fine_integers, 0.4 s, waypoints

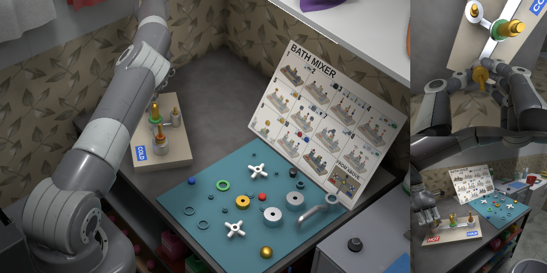R 624 485 97, -7 0 -100, -99 12 7, 32, tips 0 -25 174, 30 13 174, 0 30 179, -30 13 173. Base. Camera -219 -719 1343, 47 53 -71, 75 -66 0
62398,48454,9659,20484,-23165,-737,3188,0,-2474,17431,3034,1265,17360,0,3045,17853,-3034,1320,17340,0,0,0

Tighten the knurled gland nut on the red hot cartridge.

62063,48364,9733,10848,-29222,-980,1656,0,198,16312,3034,791,17238,0,323,17080,-3034,887,17281,-11,1,2
